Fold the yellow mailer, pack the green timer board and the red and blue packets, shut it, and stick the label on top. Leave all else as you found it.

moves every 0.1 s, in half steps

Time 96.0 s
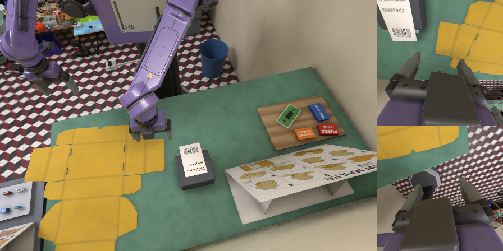C562 R379654368500600500400500493094e409547427 L469657323500600500400500493094e503575395

hold
E510499
E534497
E561495
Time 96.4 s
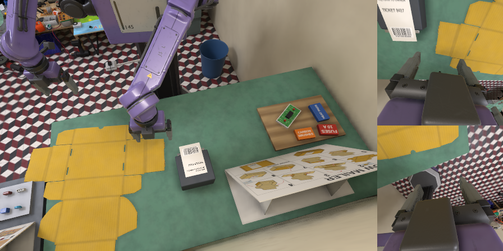C562 R379654368500600500400500493094e409547427 L469657323500600500400500493094e503575395

E577494
E570494
E545496
hold
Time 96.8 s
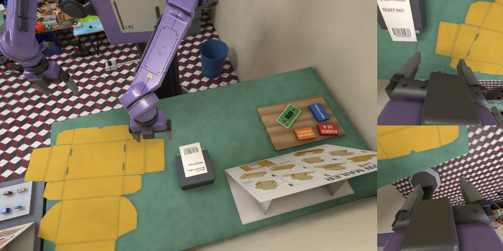C562 R379654368500600500400500493094e409547427 L469657323500600500400500493094e503575395

hold
hold
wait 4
R504504502502498500500
R509514505508494501500e487500488
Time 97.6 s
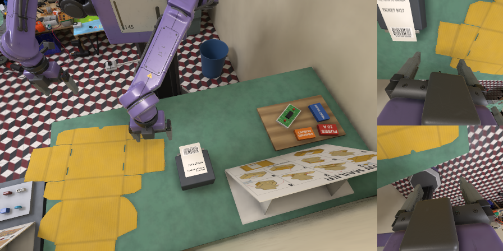C562 R380655368500600500400500493094e409547427 L469657323500600500400500493094e503575395

R517526508516488500500e473500475
R527538511522482501500e456502462
R535548512526478499500e444506451
R541556511526472499500e433514441
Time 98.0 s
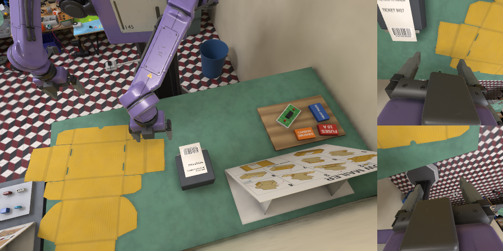C562 R383660370500599510401501485094e402548421 L469657323500600500400500493094e503575395

R548558506524468499500e419522434
R555558495520464500500e408532428
R559554479512464497500e400544425
R563550459501466494500e392556426
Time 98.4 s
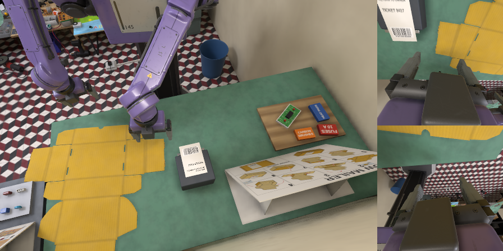C562 R393671370495597526407505463094e387553408 L469657323500600500400500493094e503575395

R564542439489474491500e387568434
R560532417477482489500e386580444
R551520397467494486500e386588456
R537506380460504483500e389594470
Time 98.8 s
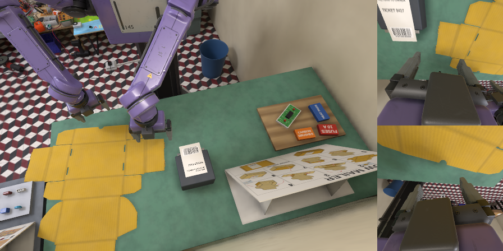C562 R403678359497598518413506451094e367567397 L469657323500600500400500493094e503575395

R516494367454516482500e393594483
R489482360452528484500e402594496
R462474362451536486500e410588509
R439470372453540488500e421578519
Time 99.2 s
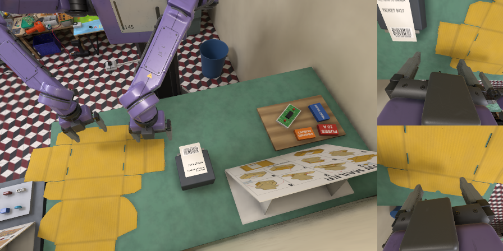C562 R405676335507599491409502460094e349583395 L469657323500600500400500493094e503575395

R423470388457540491500e433568524
R419472408465538494500e445558525
R422476430472532497500e457546523
R438480450478524497500e470534518
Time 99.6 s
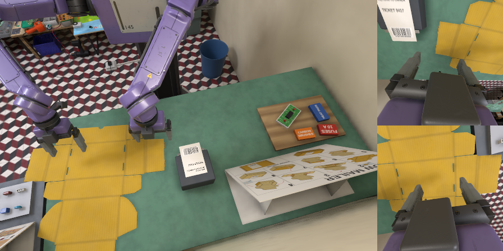C562 R389671314506593464401500485094e339595399 L469657323500600500400500493094e503575395

R459488471486516498500e480520514
R481494488
hold
hold
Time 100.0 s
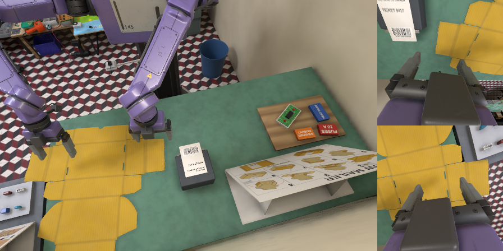C562 R384669311504591458400500492094e337597400 L469657323500600500400500493094e503575395

hold
hold
R500516500500500500470 L465522494488500499478
R500530500500500500460 L429544485478500497460
R500542500500500500460 L404560480470500498465e444528497
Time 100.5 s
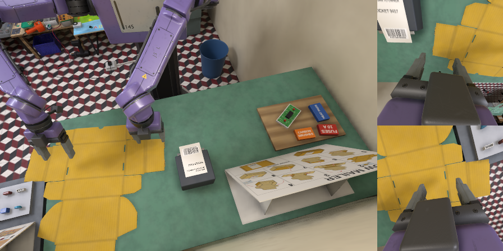C562 R384672311503591458400500492061e337598400 L464661322501600494400500493055e499576395

R498542500500500500475 L404558478470500498500e457536491
R500528500 L433540486478500499500e492534483
L468520494e525528477
R504502502 Le548528472
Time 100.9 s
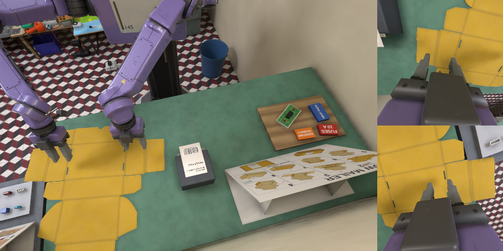C562 R384677310503591458400500492036e337599399 L451669319502598481400501493051e496582392

L500500500e554532472
Le553538474
Le550544474
R500506500500500500480 L486508496496498500478e529546479
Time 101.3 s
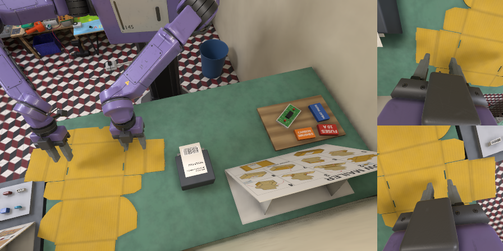C562 R384677311503591458400500492036e337599399 L451669319502598480400500493051e505588387

R500520500 L455528488486498500500e486544486
R500534500500500500486 L424548483476498499473e442544495
R498542500 L404560480470500498500
R498544500500500500495 L408570481470500498492
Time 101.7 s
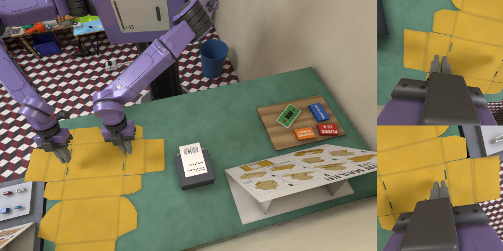C562 R384682311503591458400500492005e338601397 L440676317503595469400500492008e499597386

R500542500 L427580485476500499500e425562507
R502538500 L453580490482500500500e453570502
R502530500 L476558495e480554500
R502522500 L490536499e496532500
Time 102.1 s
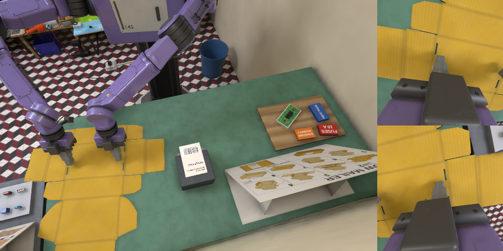C562 R384690311503591458400500492000e339603396 L430689314504591459400500491000e489608386

R500516502 L496520500e500520498
R500512502 L498514502e506516499
L500508500
hold
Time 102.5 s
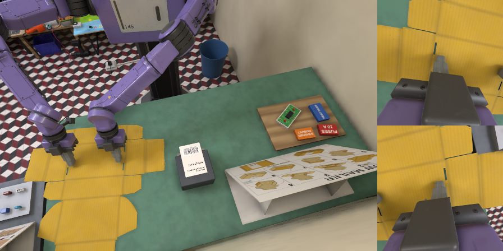C562 R384691311503591458400500492000e340604395 L430691314503590458400500491000e489611386

hold
R506506503500498500500 L505508507
R511506507 L513506512502498500500
R521506513500496500500 L522506521
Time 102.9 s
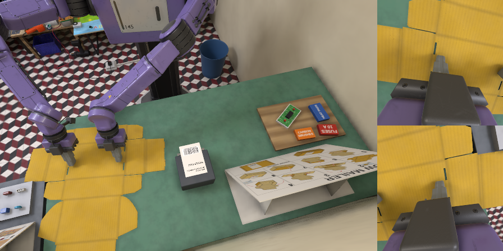C562 R385691311503590457400500492000e340603395 L430691315503590457400500491000e490610386

R528506518502494500500 L529506526502496500500
R538506523502492500500 L536506533502494498500
R545506528502492500500 L544506538502490498500
R555506531500490498500e505502495 L551506544502488498500
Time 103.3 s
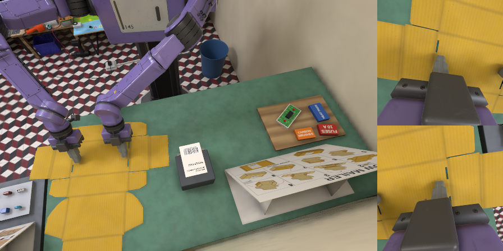C562 R390691315504590458401499488000e340602395 L435691320505590458401500488000e495603385

R560506535500488498500 L556506551502488500500e540452501
R562506536500488498500 L560506556502488498500e540454503
R562506538502488500500 L560506556502488498500
R560506534502488500500 L556506551502488498500
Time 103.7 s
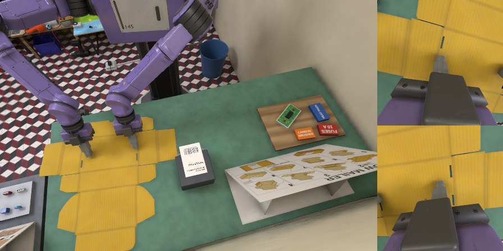C562 R400691321508590458402500481000e341602394 L445691330508590458402499481000e502594386

R555506531502488500500 L551506544502490498500
R547506526500490498500 L544506538502492498500
R538506521502492498500 L535506530502492498500
R530506516 L527506523e516488504
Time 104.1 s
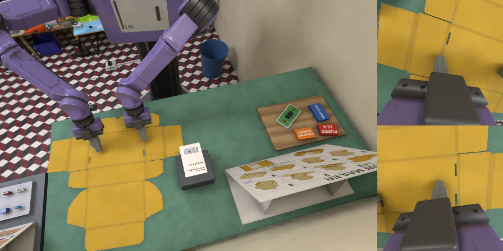C562 R408691325510590458403499476000e344601392 L452691336510590458403499476000e506588387

R525506511502496498500 L522506517502496500500
R515506508 L515506510
L507506505502498498500
R504506500
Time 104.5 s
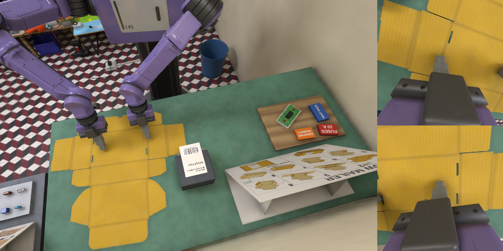C562 R411691327511590459404500473000e345601391 L455691339510590459404499474000e508587388

L502506500
hold
R502506500
R504506502500496500500 L503506508502496500500
R505506507500492500500 L502506520502492500500
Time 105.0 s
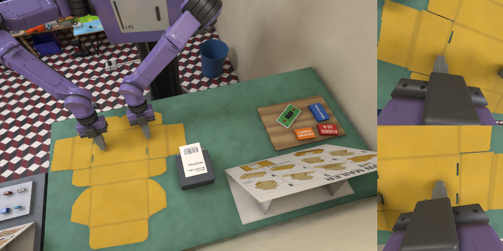C562 R412691327511590459404499472000e345601391 L455691340512590459404500472000e507587388

R509506511500486500500 L502506534502486500500
R510506513502480500500 L501506544502482500500
R512506516502482500500 L501506542500482500500
R509506511502486500500 L502506534502484498500e485492506
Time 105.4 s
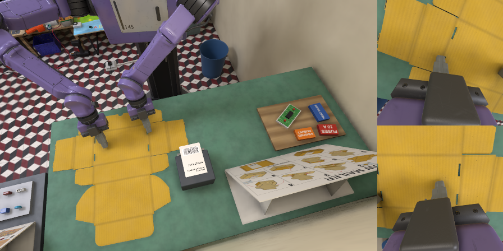C562 R413691330515591460407499462000e344601392 L456691347516590460407499462000e504583390

R507506507 L502506520e494500501
R504506502500496498500
hold
hold
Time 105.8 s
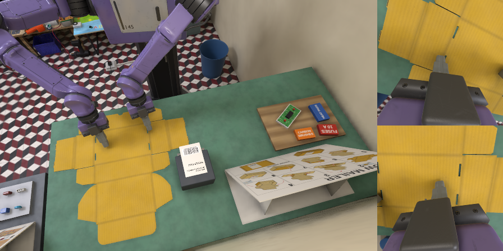C562 R414691330517590461408500460000e343601392 L456691348517590461408500460000e503583390

hold
R497474496502504500500 L502474498500506500500
R489446489502508500500e490480515 L509446491500510500500
R470438468500512500500e486484518 L526440471500514502500
R449460452500514500500e486496514 L544460453500514500500
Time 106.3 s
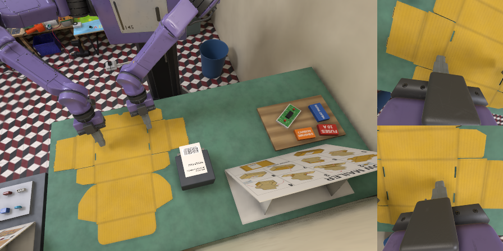C562 R412685328515591461407500464000e342599394 L458684347515590460407500464000e508579392

R434484433500514500500e491504507 L560484437502514500500
R425498422500514500500e496512500 L568498424500514500500
R421504420500514502500 L572504420500512500500
R421502422500514502500 L572504422500512500500e565530492
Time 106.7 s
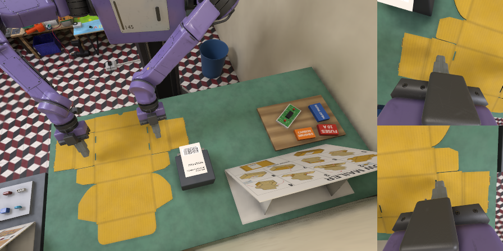C562 R401683317512591460404500471000e341600395 L467682336512591460404500472000e520581390

R423502424500514500500 L571502426500512500500e563534494
R428502429498514500500 L567502432500514500500
R450504450 L546502451
R473500473 L525502475
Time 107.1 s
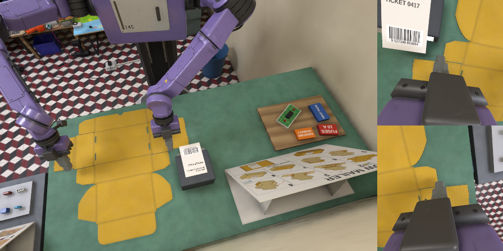C562 R386683303509591459402500480000e342602393 L481683322508591459402500480000e530587389

L507500493
hold
R500500500500502500500
hold
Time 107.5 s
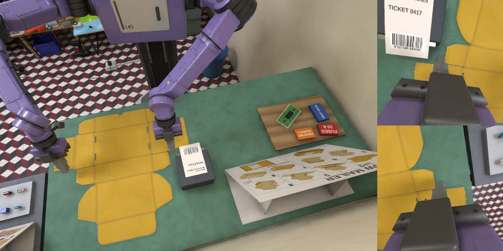C562 R385683302508590458402500480000e342602393 L481683321508591459402500480000e530587389

hold
R507526489 L499526488
R513548479 L499550478
R512552481 L499552478
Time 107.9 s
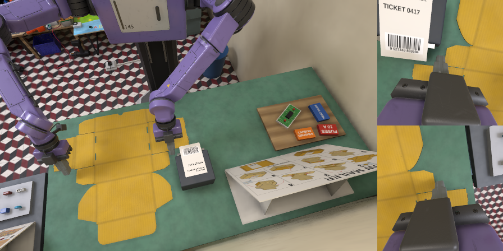C562 R386687300508591458402500481000e345604390 L481687319508591459402500480000e529590388

R507536489 L500536486
R502520498 L500520498e501518494
R500512502 L500512504e502512496
R500508502 L500508502
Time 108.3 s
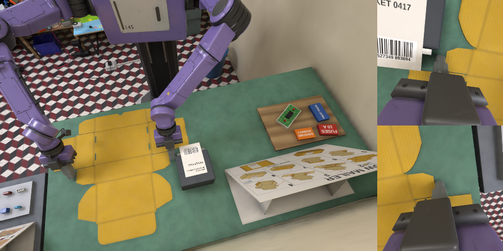C562 R387692299508591458402500481000e347606388 L481692318508591459402500480000e528594386

hold
L500508500500500500500
hold
hold
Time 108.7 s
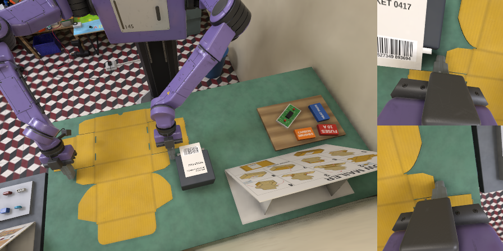C562 R387692299508590458402500481000e347606388 L481692318508590458402500480000e527593386

R504506502 L496506500
R510504503e498506502 L492502499
R514502504e500504500 L486502498
R516502504 L484502496
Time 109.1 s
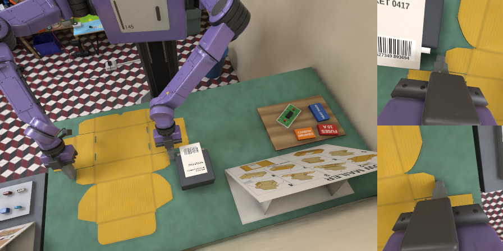C562 R388692299508590458402499481000e347606388 L481692318509590458402500480000e527594386

L488500497
R510498501 L492498497
R510492501 L492492497
R510482501 L492482499
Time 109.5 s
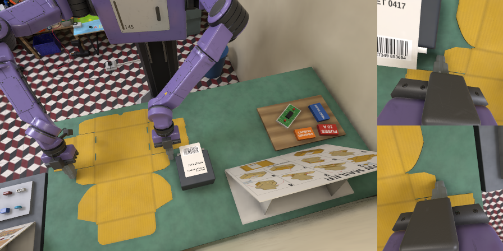C562 R388692299507591458402499481000e347606388 L480691317509591459402501480000e526594386

R514472504 L490470499
R516464504500498498500 L486464500
R522460505 L480460498
R528458505 L474458497
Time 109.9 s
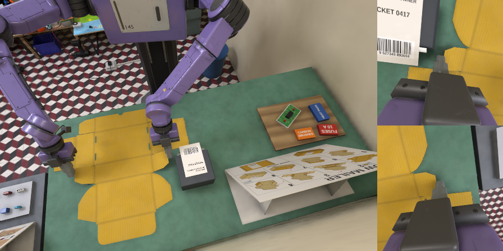C562 R389686299507591458402498481000e347603389 L479686317509591459402501480000e526590387

R535458506 L465458494
R543460509 L457460493e484494500
R551466510 L449466490
R557476511e515488492 L445474489
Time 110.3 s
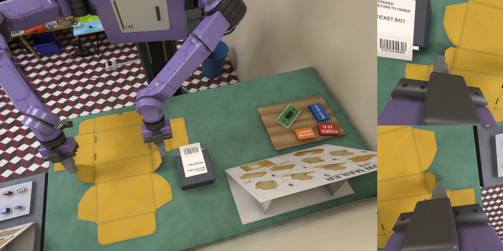C562 R396678301507590458402499481000e348599389 L473678316509590458402501480000e523588387

R559486511 L441484489
R561496511 L439494489
R561508511 L437506486
R559516511 L439516489
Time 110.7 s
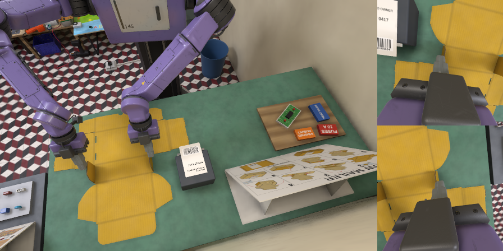C562 R406675303508590458402499480000e352596387 L462675314509590458402500480000e515589386

R555528509 L443528489e455536490
R551536508 L447536490
R545546508 L455546490
R537552507e529520479 L461552491
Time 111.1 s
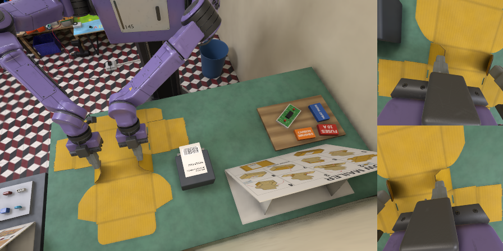C562 R416680305508590458402500480000e358597383 L452679312508590458402499480000e506596385

R528556503e522526483 L472558495
R520554502 L480556496
R514538502 L488540499
R508524503 L494524499
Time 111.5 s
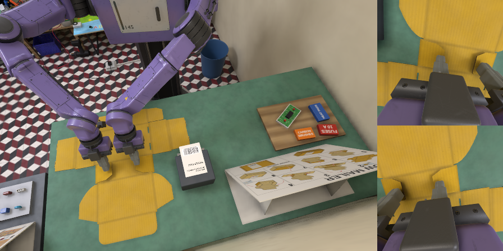C562 R420689305508591459402500480000e362601380 L448688311508591459402500480000e501603384

hold
R502502502 L500504500
R496468502 L504468500
R490428501 L511430505e530454506
